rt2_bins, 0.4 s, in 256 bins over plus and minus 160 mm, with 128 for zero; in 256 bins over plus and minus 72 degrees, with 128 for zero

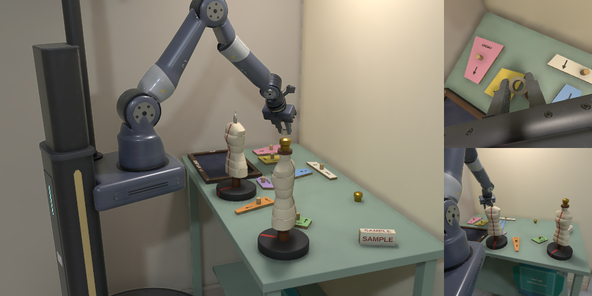R 629 -12 138, 50 24 -83, 43 -90 0, 26. Base. Camera -508 -1314 638, 52 79 -31, 83 -56 -2

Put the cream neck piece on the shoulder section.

0 71 106 169 128 129 129 255 128 128 128
